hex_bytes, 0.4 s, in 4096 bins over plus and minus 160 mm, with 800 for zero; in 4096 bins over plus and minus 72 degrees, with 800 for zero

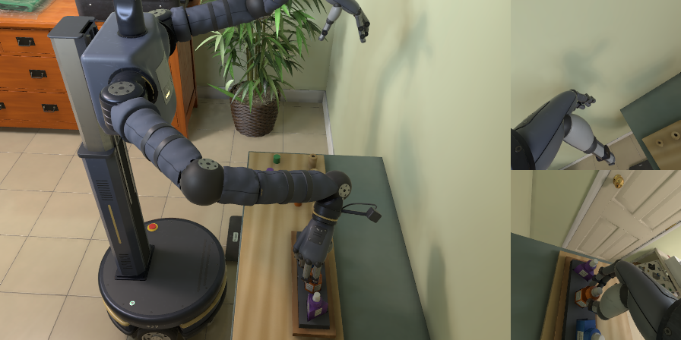R 159 878 619, 1 100 0, -48 0 -88, 20, tips 14 28 124, 24 63 125, 6 63 124, -10 43 56, -22 42 51. L 257 534 1176, 0 100 0, -100 0 3, 96, tips 15 12 123, 21 -106 124, 4 -106 125, -13 -107 122, -28 -104 102. Base. Camera 985, 1 66 75, 100 -2 0

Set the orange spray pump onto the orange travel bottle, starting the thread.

7FF7EC7FC805801AC0F337F77C681A80881B80980181F811800800800800800800800800800800800800000800800800800800800800800800800800800800800800800800800
